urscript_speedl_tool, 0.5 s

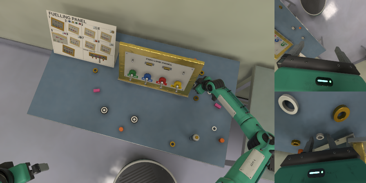R 363 1306 399, -32 89 32, -71 0 -71, 47. L -337 690 -80, 0 100 0, -91 0 -43, 110. Base. Camera 1324, 0 97 26, 100 0 0

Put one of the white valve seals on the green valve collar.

speedl(in_tool([-0.001, 0.000, 0.001, 0.00, 0.00, 0.00]), a=5) # right
rq_move(242) # right
speedl(in_tool([0.000, 0.000, 0.000, 0.00, 0.00, 0.00]), a=5) # left
rq_move(0) # left
set_base([0.000, 0.000, 0.000])
